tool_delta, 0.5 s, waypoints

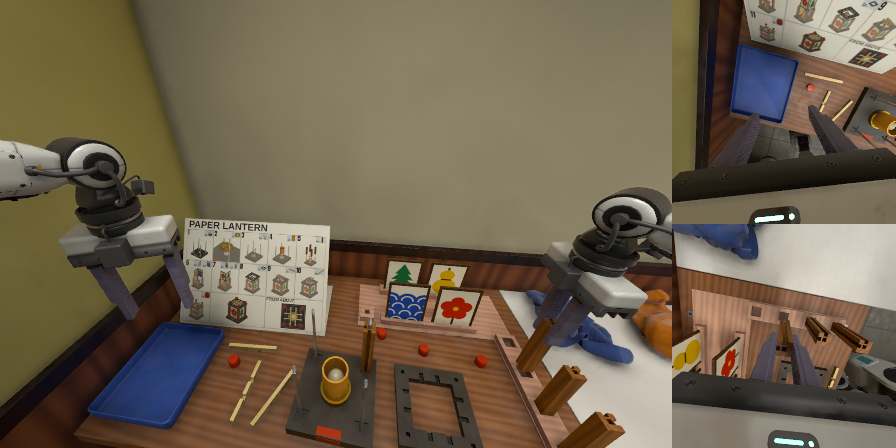R 407 412 301, 0 100 1, -9 1 -100, 22. L -320 347 308, 0 100 0, 96 0 27, 80. Base. Camera 1374, 0 50 87, 100 0 0

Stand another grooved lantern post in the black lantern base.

R356549398499500430493 L500500500 B500500500
